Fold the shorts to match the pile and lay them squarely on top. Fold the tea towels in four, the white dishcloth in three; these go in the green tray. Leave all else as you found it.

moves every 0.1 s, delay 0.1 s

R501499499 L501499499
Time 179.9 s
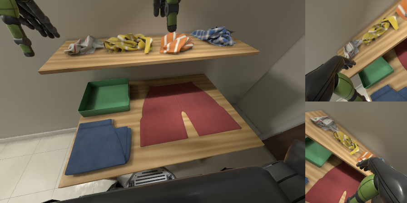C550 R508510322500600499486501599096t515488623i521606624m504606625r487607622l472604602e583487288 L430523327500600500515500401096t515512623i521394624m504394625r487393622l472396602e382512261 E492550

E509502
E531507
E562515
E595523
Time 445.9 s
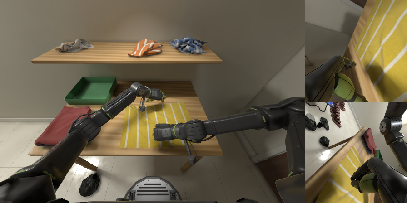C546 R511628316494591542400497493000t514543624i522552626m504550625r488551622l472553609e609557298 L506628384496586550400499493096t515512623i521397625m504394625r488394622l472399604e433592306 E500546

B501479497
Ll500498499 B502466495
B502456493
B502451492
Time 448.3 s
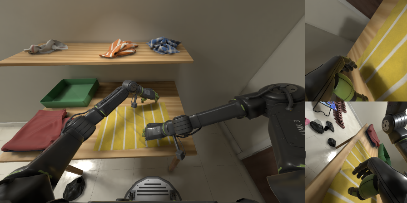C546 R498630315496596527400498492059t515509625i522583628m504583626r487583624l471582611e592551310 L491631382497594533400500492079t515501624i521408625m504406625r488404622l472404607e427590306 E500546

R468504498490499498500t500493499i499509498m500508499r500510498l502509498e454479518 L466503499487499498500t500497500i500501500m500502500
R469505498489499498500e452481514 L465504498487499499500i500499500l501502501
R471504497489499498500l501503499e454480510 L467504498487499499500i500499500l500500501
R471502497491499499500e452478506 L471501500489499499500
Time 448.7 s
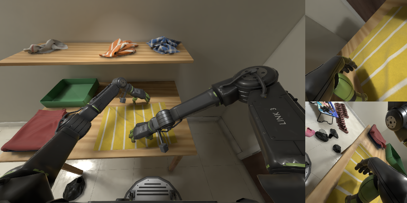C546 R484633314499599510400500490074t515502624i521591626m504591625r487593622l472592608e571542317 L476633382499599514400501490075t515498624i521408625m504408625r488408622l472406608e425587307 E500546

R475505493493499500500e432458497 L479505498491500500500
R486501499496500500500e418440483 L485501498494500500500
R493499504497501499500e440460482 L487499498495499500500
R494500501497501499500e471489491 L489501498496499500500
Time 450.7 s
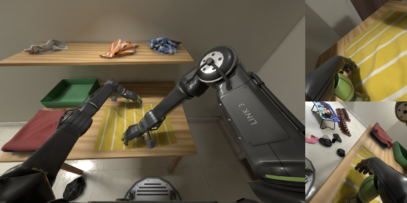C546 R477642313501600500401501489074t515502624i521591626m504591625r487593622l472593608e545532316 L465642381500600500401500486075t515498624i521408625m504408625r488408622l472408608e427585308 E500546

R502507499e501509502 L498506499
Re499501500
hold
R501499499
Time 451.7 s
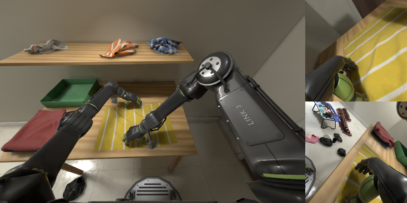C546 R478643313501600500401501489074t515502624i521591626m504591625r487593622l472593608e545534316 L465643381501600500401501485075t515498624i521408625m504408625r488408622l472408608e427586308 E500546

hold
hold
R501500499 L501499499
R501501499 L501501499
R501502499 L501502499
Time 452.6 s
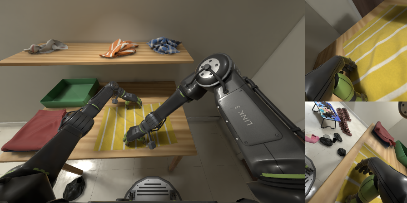C546 R478645313501600500401501489074t515502624i521591626m504591625r487593622l472593608e545536316 L465645381501600500401501485075t515498624i521408625m504408625r488408622l472408608e428586308 E500546

R500502499 L501503498
R501503499m500501500
L500503498t500499500
R501502499
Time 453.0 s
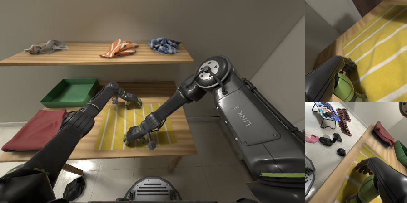C546 R477646314500600500401500489074t515502624i521592626m504591625r487593622l472593608e546537317 L465645382500600501401500485076t515499624i521408625m504409625r488408622l472408608e428586309 E500546

hold
Ri499500499 Lm501499501
R501503499i499501499m500502500 L500504498
Rt500499500m500502501 Lt500498501
Rm500503501 L499503498t499498501
hold
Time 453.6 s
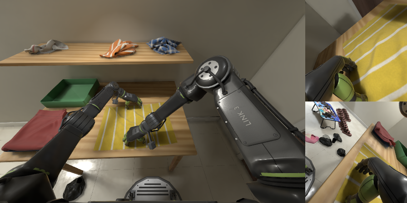C546 R477646314500600500401500489075t515501624i520592625m504591625r487593622l472593608e546537317 L465645382501600501401501485075t516499625i521408625m504408625r488408622l472408608e428586309 E500546

Lt499498500
Rm500504501 L500504498t499499500i500501500r500504500l500502501
L500504498499500500500t500495500i500503500m500501500r500506500l500504501
Lt500490501i500506501m500503500
Rt501500500 Lt500491501r500503500
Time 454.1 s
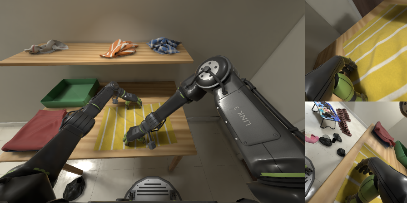C546 R477646314500600501401500489075t515501624i520592625m504591625r487593622l472593608e546537317 L465645382500600501401501484073t515498625i521411626m504409625r488413622l472412609e429586309 E500546

Rt500506500i501492501m500496501r500495500l500496501 Lt500485500i500507500m500505500r500502500l500501500
Rm500495500 Lt501476498i500510499m500507499
Rr500495500l500495501 L500503497t502472497i500513499m500508499r500502500l500502500
Rt500506500i500495500m500495500r500495500l500493501 Lt502472495i500514498m500511499r500507500l500507500
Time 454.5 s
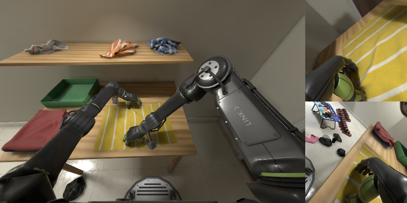C546 R477646314500600500401500489067t515505624i521587625m504588625r487588622l472589609e546537317 L465645382500600500401500485045t515478624i521422625m505416624r488415622l472413609e429586309 E500546

Rm500495500r500495500 Lt502478494i500516497m500514499r500513500l500512500
R503502498t500506500m500495500r500495500l500495500 Lt501485495i500516497m500514499r500514500l500513500
Rt500505500i500495500m500495500r500495500l500496500 L499502498t501490497i500512498m500512499r500512500l500511500
R502503498t500505500i500495500m500495500r500495500l500496500 L499502499t500493498i500509499m500509500r500509500l500509500
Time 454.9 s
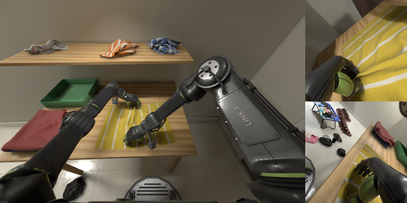C546 R477646314500600500401500489058t515510624i521584625m504583625r487582622l473581609e546537317 L465646381501600500401501485006t517456618i521439623m505432623r488430622l472428609e429586309 E500546

Rt500505500i500495500m500495500r500495500l500496500 L499503498t500494499i500507499m500507500r500507500l500507500
Rt500505500i500495500m500496500r500495500l500496500 L499503498t500493498i499508499m500506500r500506500l500506500
Rt500505500i500495500m500495500r500495500l500496500 Lt500491497i499509498m500506499r500506500l500505500
Rt501505500i500495500r500495500l500496500 Lt501490496i499510497m500505499r500505500l500505500
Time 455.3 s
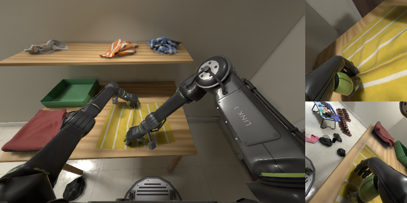C546 R477646314500600500401500489051t514513624i521581625m504578625r487576622l472576609e546537317 L465646382501600500401501485001t517456619i521440624m505439623r488438622l472436609e429586309 E500546

Rt501505500i500495500m500496500r500495500l500496500 Lt501489496i500511497m500505499r500504500l500504500
Rt501505500i500495500m500496500r500495500l500496500 Li500512496m500505499r500503500l500503500
Rt500499500i500500501m500496500r500495500l500495500 Lt501488495m500505499l500502500
R502502499i500501500m500496500r500495500l500495500 Lt501487495i499513496m500506499r500503500l500502500
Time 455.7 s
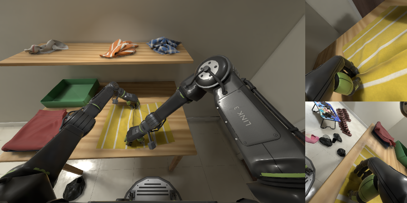C546 R477646314500600500401500489044t515516624i521577625m504574625r488569622l472571609e545537317 L465646382501600500401501485000t517455620i521440624m504441624r488442622l472441609e429586309 E500546

Rm500495500r500495500l500495500 Lm500506498l500502500
Rm500496500r500495500l500495500 Lt501486494i499514496m500506498
R501503499m500496500r500495500l500494500 Li499515495m500506498r500502499l500502500
Rm500495500r500495500l500494500 L498504498
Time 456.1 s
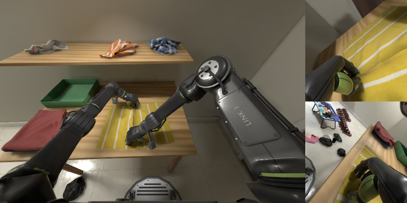C546 R477646314500600500401500489043t515515624i521578625m504569625r488563622l472565609e545537317 L465645382501600500401501485000t517455620i520441625m504442624r488445622l472443609e429586309 E500546

Rr500495500l500494500 Lt501485493m500507497l501502500
Rm500495500r500495500l500494500 Li500516494r500501500
Rm500495500r500495500l500494500 Lt501484493
Rm500495500r500495500l501494500 L499503498r500501500
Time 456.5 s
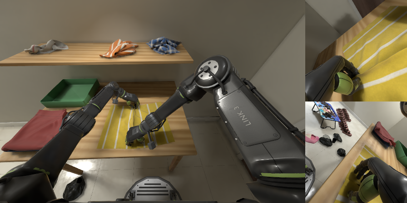C546 R477646314500600500401500489042t515514624i521577625m504566625r487558622l472558610e545537317 L465645382501600500401501485000t517455620i520441625m504443624r488446621l473444609e429586309 E500546

Rm500495500r500495500l501494500
Rt501508500i500499500m500499500r500505500l499501500 L498504497t501484493r500501500l500501500
Rt501519498i500493500m500497499r500511500l500514500
Rt502529494i500487498m500494497l500514500 L499504498
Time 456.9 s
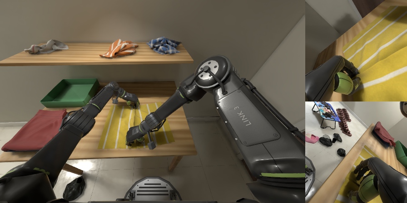C546 R477646314500600500401500489034t515520624i521575625m504563625r487559622l472557610e545537317 L465645382501600500401501485000t517455621i521440625m504443624r488447621l473445609e429586309 E500546

R502502499t503530492i500485497m500491497r500504500l501508499 L499504498
Rt502521493i500486497m500491498r500497500l500498499
R501502499i500490498m500492499r500494500l500495500
R501502499t501509497i500492499m500492499r500494500l500495500
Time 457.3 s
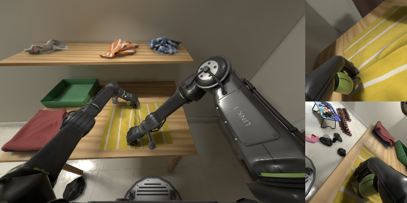C546 R477646314500600500401500489000t517543619i521561623m504555623r487561622l472562609e545537317 L465645382501600500401501485000t517455621i521440625m504443624r488447622l473446609e429586309 E500546

Rt501510496i500492498m500492498r500495500l500495500
Rt501512496i500492498m500492498r500496500l500496500 L499503498
Rt501513495i500492498m501491497r500496500l500496500
Ri500491498
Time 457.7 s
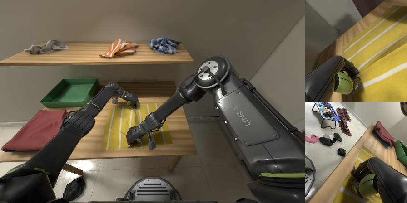C546 R477646314500600500401500489000t517543620i521560623m504553624r487555622l472558609e545537317 L465645382501600500401501485000t517455621i521440625m504443624r488447622l473446609e429586309 E500546

Rt501514494i500490497m501491497r500497500l501497500 L499504498
Rt501515494m500491497
Ri499490497m500490497l500498500
R502503499t501516493r500499500
Ri499489496r500498500l500498500 L499503498
R502503499t501517493i500488496m502490496l500498500
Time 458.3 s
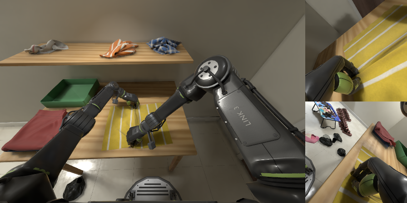C546 R477646314500600500401500489000t517543621i521559624m503550625r487551622l472553609e545537317 L465645382501600500401501485000t517455621i521440625m504443624r488447622l473446609e429586309 E500546

R502502499 L499504498
hold
Rt500519492i499488495r500499500l500499500
Rm499489495
hold
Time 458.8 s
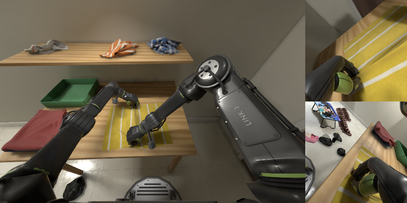C546 R477645314500600501401500489000t518543621i522558625m505551626r487549622l472551609e545536317 L465645382501600500401501485000t517455621i521440625m504443624r488447621l473446609e429586309 E500546

Rr500499500 L499503498
R502502499i499487495l500499500
R502502499m501489495r500499500
Rt500519491 L499504498
Ri499486495r500499500
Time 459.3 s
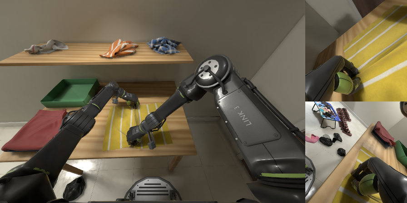C546 R477645314500600501401500489000t518544621i522559625m503549626r487549622l472550609e545536317 L465645382501600500401501485000t517455621i521440625m504443624r488447621l473446609e429586309 E500546

R501503499l500499500
L499503498
hold
R501502498 L499504498
Rr500499500
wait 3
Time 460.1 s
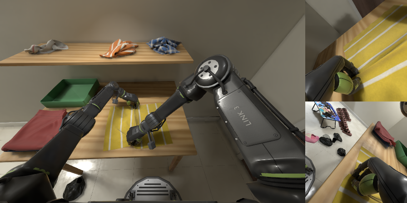C546 R477645314500600501401500489000t518544621i522559625m502548626r487547622l472549609e545536317 L465645382501600500401501485000t517455621i521440625m504443624r488447621l473446609e429586309 E500546

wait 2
R501495498501501500500 L499496497502500501500
R501488498503501501500 L499489496505500502500
R500483497505500501500 L500483496506500502500m501507497r500501500
R501481496505500500500t500519491i498485494e518498501 L501481496506501501500i499517494
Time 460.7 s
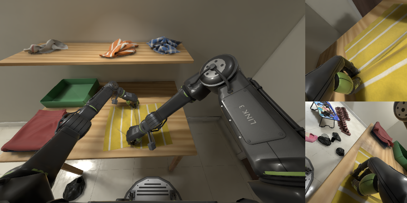C546 R477641313500600505400500490000t518544621i522559625m502547626r487547622l472549609e551536317 L465642381499600506401500485000t517455621i521440625m504443624r488447622l473446609e423588305 E500546

R500480497505501501500e516498500 L501480496506501501500
R500481497505501501500e515498500 L501480496506500501500
R499480497505500500500e511495499 L501480497506501500500t501483492i500518494l500501500
R499479497505500500500e510494499 L500478498507501500500
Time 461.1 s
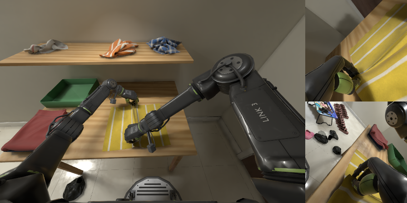C546 R477633313499599513400500491000t518545621i521559625m502547626r487547622l472549609e558535317 L465633380498599516401500486000t517455621i520440626m504444624r488448622l473446609e416588303 E500546

R498479496505501501500e506492498 L499479497507501501500m500507498r500501500
R496477497506501501500e504491498 L499477496507502501500t501482492i500518493l500501500
R495477496506500500500e500489497 L499477496507502501500t501481491m500507497
R494477496506500500500e498488497 L498477497507502501500i499518493m500507497r500501500l500501500
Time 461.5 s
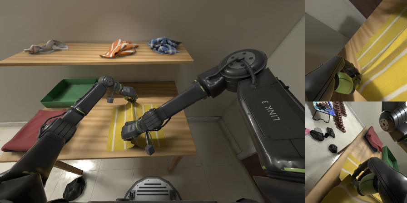C546 R475623312499598521400500492000t518545621i521559625m502547626r487547622l472549609e560532316 L464624380497596527401500488000t518456622i522441626m504445625r488449622l473447609e411587300 E500546

R493477496507501501500e497488497 L498476496507502501500r500502500l500501500
R492476497507501501500e495487496 L497475497507501501500
R492476496506500501500 L498476497507501501500t501480491i499519493m501507497
R493477496506500500500 L498476497506502501500
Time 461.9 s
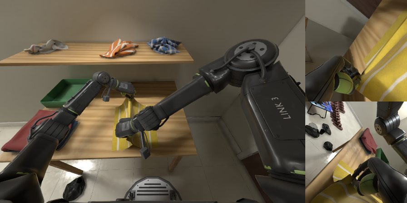C546 R471612312498595531400500493000t518545621i521559625m502547626r487547622l472549609e559525315 L463613379497593537400500491000t518456622i520441626m504446625r488450622l472448609e406585299 E500546

R493477496505500500500 L497476497505502500500l500501500
R492477497504500500500 L496476497504501500500i500520492
R492477497504501500500 L496477498503500500500t501480490m500507496r500501500
R493478497504501501500 L497478498502501500500
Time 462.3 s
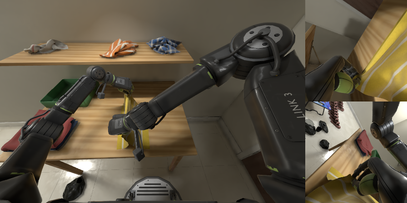C546 R467602311498593538400501494000t517545621i521559625m502547626r487547622l472549609e555517311 L461603379497590543400500492000t517455622i518441627m504446625r488451622l472449610e403582298 E500546

R493479496503500501500 L497479498502501500500
R494480497503500500500 L497479498503501501500
R493481497503500500500 L496481498503501501500
R493482497503500500500 L495482498502500500500
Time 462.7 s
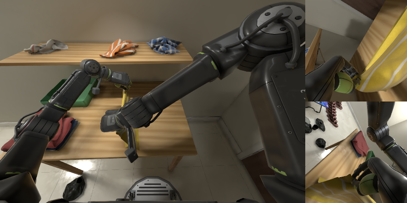C546 R464594311498591542400500494000t517545621i521559625m502547626r487547622l472549609e553511308 L459594378497589546400500494000t517455622i518441627m504447625r488451622l472449609e401579299 E500546

R493482497503501500500 L496482498502500500500
R494483496503501501500 L497483498502501500500
R494484496503500501500 L497483498502501500500
R495485497503500500500 L496485498502500501500
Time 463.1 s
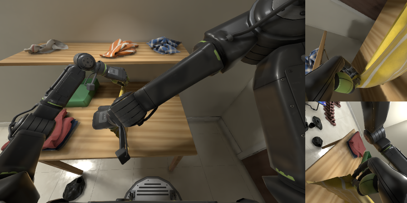C546 R461587310498589546400500495000t517545621i521559625m502547626r487547622l472549609e551506305 L457587378498587549400501495000t517455622i518441627m504447625r488451622l472449609e400576299 E500546

R497490498 L498491499502500501500
L500496500501500500500
hold
hold
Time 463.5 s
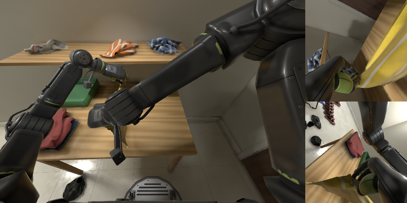C546 R460584310498588547400501495000t517545621i521559625m502547626r487547622l472549609e550504304 L456584378498587550400500495000t517455622i518441627m504447625r488452622l472449609e400575299 E500546

R502499498
hold
hold
hold
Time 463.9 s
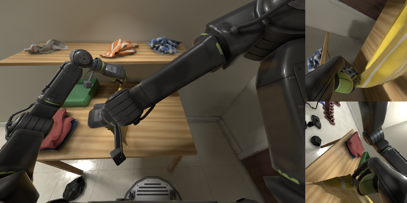C546 R460584310498588547400500495000t517545621i521559625m502547626r487547622l472549609e550504304 L456584378498587550400500495000t517455622i518441627m504447625r488452622l472449609e400575299 E500546

hold
hold
hold
hold
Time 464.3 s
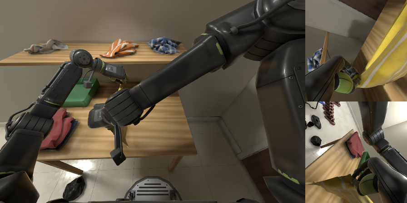C546 R460584310498588547400500495000t517545621i521559625m502547626r487547622l472549609e550504304 L456584378498587550400500495000t517455622i518441627m504447625r488452622l472449609e400575299 E500546

hold
hold
hold
R505505500 L505505499
